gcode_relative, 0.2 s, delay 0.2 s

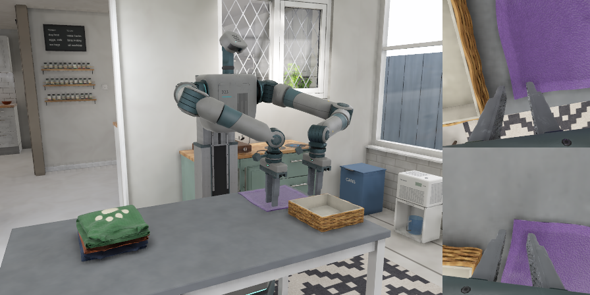R 617 -92 40, -4 0 -100, -100 3 4, 34. L 623 117 40, -5 0 -100, -100 3 5, 34. Base. Camera 1744 -844 517, -89 42 -19, 43 90 -1

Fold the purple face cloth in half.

T1 G91 G1 X0.0 Y0.0 Z-0.6
T2 G91 G1 X-0.2 Y-0.2 Z-0.3
